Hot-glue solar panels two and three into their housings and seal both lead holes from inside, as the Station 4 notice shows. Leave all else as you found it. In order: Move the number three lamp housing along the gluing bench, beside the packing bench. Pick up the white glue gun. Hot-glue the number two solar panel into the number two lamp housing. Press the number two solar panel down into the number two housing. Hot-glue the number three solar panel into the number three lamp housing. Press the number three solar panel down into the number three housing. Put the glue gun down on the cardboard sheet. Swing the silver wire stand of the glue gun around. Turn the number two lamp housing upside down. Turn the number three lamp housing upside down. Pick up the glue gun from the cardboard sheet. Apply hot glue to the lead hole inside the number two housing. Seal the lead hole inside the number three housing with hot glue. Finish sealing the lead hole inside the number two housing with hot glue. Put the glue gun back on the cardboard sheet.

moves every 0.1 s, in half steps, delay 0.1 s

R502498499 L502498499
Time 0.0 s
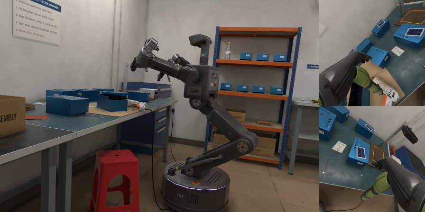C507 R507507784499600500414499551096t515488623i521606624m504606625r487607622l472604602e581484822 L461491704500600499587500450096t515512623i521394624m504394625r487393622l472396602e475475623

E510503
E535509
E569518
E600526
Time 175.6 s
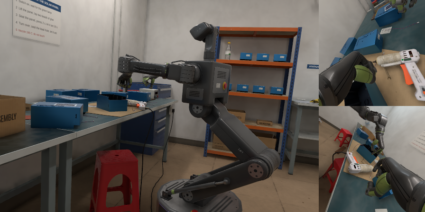C507 R476525725480594472446466423021t516522606i517572608m506544574r490540566l478539560e553497713 L441529672500600500547500412000t530448585i518452625m506456578r490459573l477461568e455488574

Rt501501500i500501500 Lt497502497i500503499r500500495l500500497
Rt519510504i499513506m500500510r500500502 Lt498502499m500500499
Rt541529499i501538507m498517538r499503524l501498507 Lt499501499
Rt548547487i503554499m497565549r495536552l495514535 Lt498501498
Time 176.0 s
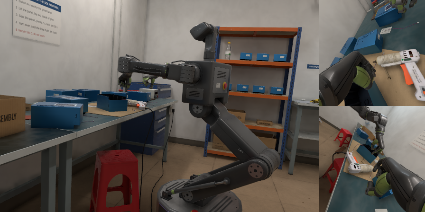C507 R476525725480594472446466423020t520524608i516575610m506543576r490540567l478539560e553497713 L441529672500600500547500412000t523455582i517452625m506456574r490460566l478461560e455488574

Rt532559472i507553487m498599524r493589539l484552542
Rt503558465i508531487m500593490r494596511l478580519 Lt499500499
Rt490538476i507514490r497567484l484566496
Rt492516487m501510492l493531488
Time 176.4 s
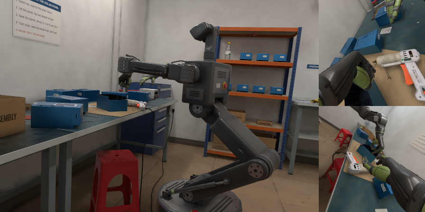C507 R476525725480594472446466423036t571585584i522636604m503636618r483616617l464584605e553497713 L441529672500600500547500412000t521456580i517452625m506456574r490460566l477461560e455488574

Rt497498503i498488510m500486510l500507495
Rt496482512i491457525m499445520r501471515l501490506
Rt485468516i491424525m501408494r505421508l509456512
Rt472458508i496423512m502414461r507405471l517428489
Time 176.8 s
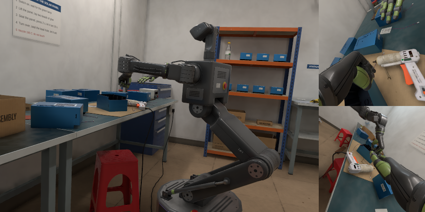C507 R476525725480594472446466423016t560597579i522626613m504630619r483634607l459614593e553497713 L441529672500600500547500412000t521456580i517452625m506456574r490460566l477461560e455488574

Rt467459497i500452500m502449454r506433452l516438465
Rt477472494i501482497r503476456l516469458
Rt487487496i500498500
Rt496496497i500498500m500499494r500500493
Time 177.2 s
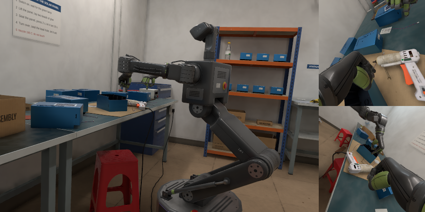C507 R476525725480594472446466423000t527550584i517553626m506544581r490540573l477540569e553497713 L441529672500600500547500412000t521456580i517452625m506456574r490460566l477461560e455488574

R501500492t497497497i500495498m500500495l500500497 L502502499
R495508476t498498499i500497499l500500498 L502516499
R489518456t498498499i500497499 L503536498
R481528429 L502560496
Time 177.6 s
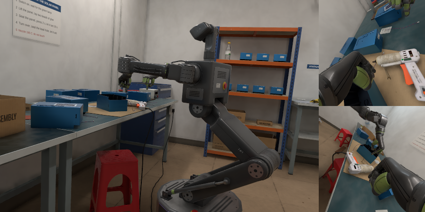C507 R476526723480594472446466423000t522545581i517549625m506543575r490540566l478539560e554499714 L442530672500600500547500412000t521456580i517452625m506456574r490460566l477461560e455488575

R475536411e520548507 L501572494
R474542407 L501568494500500497500
R476546415500500500500 L503554498e500524497
R483546438 L502540499
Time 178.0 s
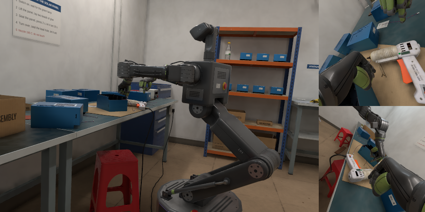C507 R470533706481594472446466423000t521544581i517548625m506543575r490540566l478539560e559509716 L442544672501600500547500412000t521456580i517452625m506456574r490460566l477461560e455496574

R490546457 L502530499
R494540472 L502514499
R495530481
R498516491 L502498499
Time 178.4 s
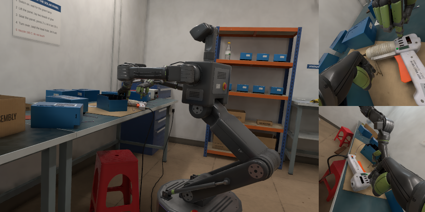C507 R467543696481594472446466423000t521544581i517548624m506543575r490540566l478539560e559516714 L442551672501600500547500412000t521456580i517452625m506456574r490460566l477461560e455498574

hold
hold
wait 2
R503498500
R501498502
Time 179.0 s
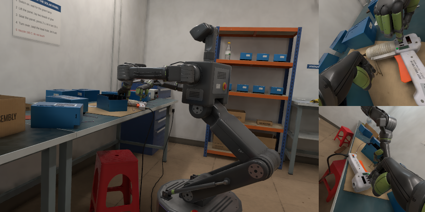C507 R467546695480594472446466423000t521544581i517548624m506543575r490540566l478539560e558517713 L442551672501600500547500412000t521456580i517452625m506456574r490460566l477461560e455499574

hold
hold
hold
R502500499
R502502499
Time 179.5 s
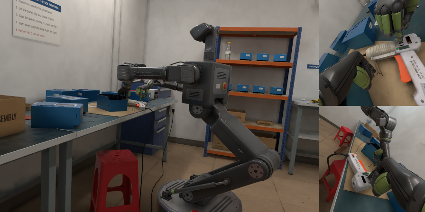C507 R467546696480594472446466423000t521544581i517548624m506543575r490540566l478539560e558517713 L442551672501600500547500412000t521456580i517452625m506456574r490460566l477461560e455499574

R502504499
R502504499
R502504499
R500504500i500499500
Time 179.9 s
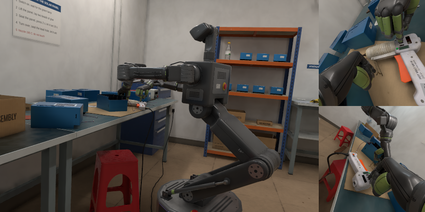C507 R467547696480594472446466423000t521544581i517548624m506543575r490540566l478539560e558518713 L442551672501600500547500412000t521456580i517452625m506456574r490460566l477461560e455499574

R500506500
hold
Ri500501500
hold
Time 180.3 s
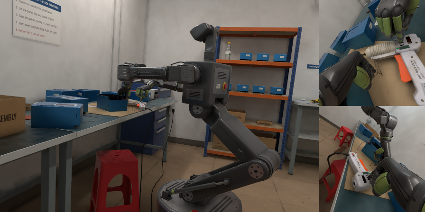C507 R467547696480594472446466423000t521544581i517546624m506543575r490540566l478539560e558518713 L442551672501600500547500412000t521456580i517452625m506456574r490460566l477461560e455499574

hold
hold
L503498500
R503504500i499503501 L507498502500502503500
R503506500 L512498503
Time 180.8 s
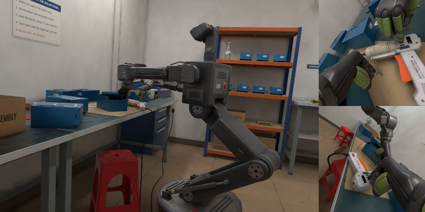C507 R466547696480594472446466423000t521544580i518545624m506543575r490540566l478539560e558518713 L442551672501600500547500412000t521456580i517452625m506456574r490460566l477461560e455499574

Ri499504501 L512498503
R500506500i499504501 L510498503
L510500503
L512500503
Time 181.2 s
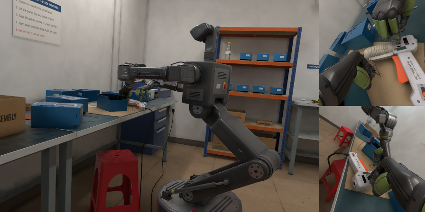C507 R467547696480594472446466423000t521544580i517546624m506543575r490540566l478539560e558518713 L444551672500600500547500411000t521456580i517452625m506456574r490460566l477461560e455499575

Ri499505502 L514498505
L512498506
Ri499505502 L509498506
L509500506
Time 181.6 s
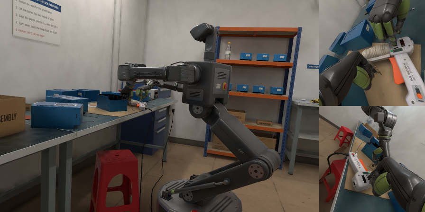C507 R467547696480594472446466423000t521544580i517547624m506543575r490540566l478539560e558518713 L446551673500600500547500411000t521456580i517452625m506456574r490460566l477461560e455499576

Ri499504501 L509498506
R500506497 L509498506
L508498507
L508498507
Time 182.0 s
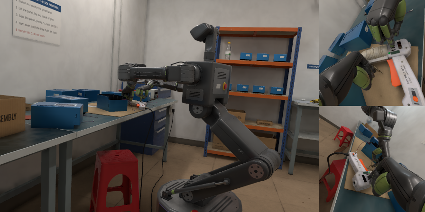C507 R467547696480594472446466423000t521544580i517547624m506543575r490540566l478539560e558518713 L448551675500600500547500411000t521456580i517452625m506456574r490460566l477461560e456499577

Ri499505502 L508498507
Ri499506502 L509498508
Ri499505501 L507498510
L506498508
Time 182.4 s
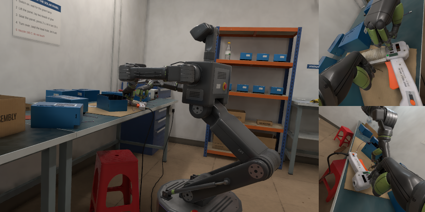C507 R467547696480594472446466423000t521544580i517548625m506543575r490540566l478539560e558518713 L449551677500600500547500412000t521456580i517452624m506456574r490460566l477461560e456499579

Ri499503501 L505498506
L506498508
L504498509
L504498509
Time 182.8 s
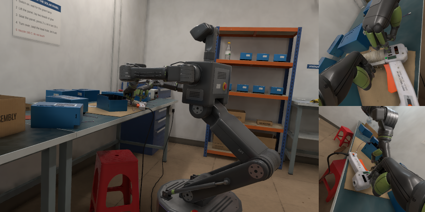C507 R467547696480594472446466423000t521544580i517549625m506543575r490540566l478539560e558518713 L450551679500600500547500412000t521456580i517452624m506456574r490460566l477461560e456499581

L506498511
L506498511
Ri499504501 L502500496
Li499496501
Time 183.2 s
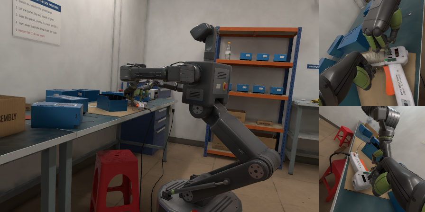C507 R467547696480594472446466423000t521544580i517548624m506543575r490540566l478539560e558518713 L450551680499600500547500412000t521456580i518455623m506456574r490460566l477461560e457499583

hold
Ri500502501 Li500499500
Ri500501500
Ri500499500 Li500498501
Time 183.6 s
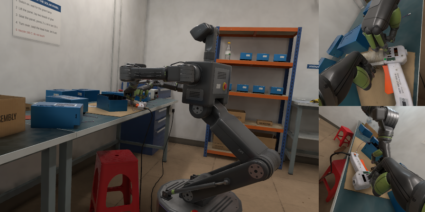C507 R467547696480594472446466423000t521544580i517549625m506543575r490540566l478539560e558518713 L451551679500600500547500412000t521456580i518454624m506456574r490460566l477461560e457499582

Ri500501500 L500492497i499497501
Ri499500500 L499478488
R502500499i499502501 L498452484i500499500
R502484499i499504501 L498418487
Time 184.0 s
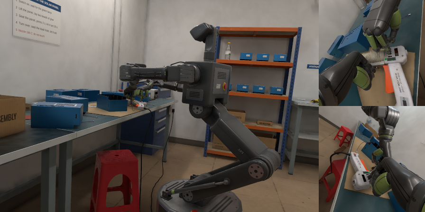C507 R467547696480594472446466423000t521544580i517547624m506543575r490540566l478539560e558518713 L451550679500600500547500412000t521456580i517452624m506456574r490460566l477461560e456498581

R502462499 L497404490502494496500
R502432499i500501500 L500414487506480488500
R504420499496508498500i500497499 L502438483508470481500e499474488
R508430501487520490500i500497499 L501462482509466476500e498482484
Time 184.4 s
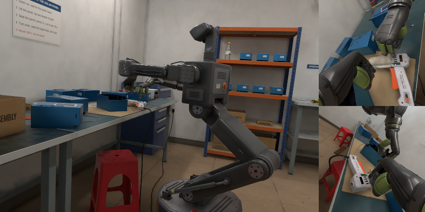C507 R466540696480594472446466423000t521544580i517551625m506543575r490540566l478539560e558515714 L450532676503600502552500415000t521456580i517452624m506456574r490460566l477461560e456491578

R512454503479530486500 L501478482511464474500
R510474503476536485500 L502486483511464474500
R512488503475536484500 L502488483511464474500
R512490503477536483500 L502486483511464474500
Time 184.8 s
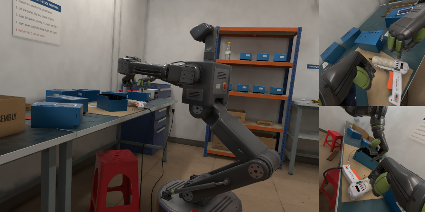C507 R468529696482592464429462440000t521544580i517548624m506543575r490540566l478539560e563513717 L451527673519597513572495431000t521456580i517452624m506456574r490460566l477461560e455489573

R512490503477536483500e540502517 L504484482511464474500
R514492502475536484500e542498519 L504486482511464474500
R514492502476536485500 L504486482512464476500
R512492503478536484500 L504486482509464476500
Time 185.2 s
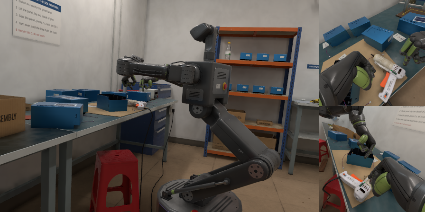C507 R471527697482586453412464468000t521544580i517548624m506543575r490540566l478539560e572514721 L452524670532591528586484452000t521456580i517452624m506456574r490460566l477461560e454491569

R512490503477536483500 L504486482509464476500
R514490502475536484500 L504486482511464474500
R513490500475538484500 L505486481511464474500
R513492500477538483500 L505486481511462474500
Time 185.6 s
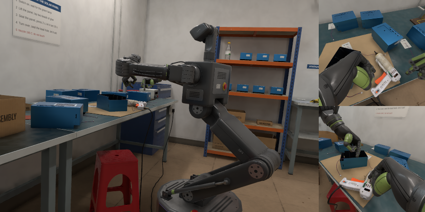C507 R473526697477579444404472499000t521544580i517548624m506543575r490540566l478539560e580513724 L453521667538581544592471474000t521456580i517452624m506456574r490460566l477461560e454492564

R514490502477536483500 L507486482511464474500e500500480
R514492502475536484500 L507486482511464474500e500496477
R512492503475536484500 L507486482511464474500
R514492502477536483500 L507488482511464474500
